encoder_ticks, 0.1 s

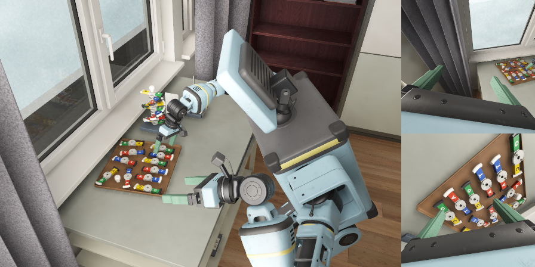R joints 73 73 -54 113 -113 68 -101, 500 -396 90, 34 7 -94, 61 74 27, 110. L joints 86 60 -10 139 -109 80 15, 467 247 474, 84 -42 -33, -52 -78 -34, 110. Torso joints 376. Base. Camera 494 882 1140, -10 -79 -61, -99 13 0
2880,2884,1430,3328,760,2822,898,110,3032,2731,1929,3624,810,2958,2215,110,376,0,0,2048

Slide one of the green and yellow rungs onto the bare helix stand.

2898,2907,1364,3326,700,2820,839,110,3033,2731,1929,3624,810,2959,2215,110,376,0,0,2048
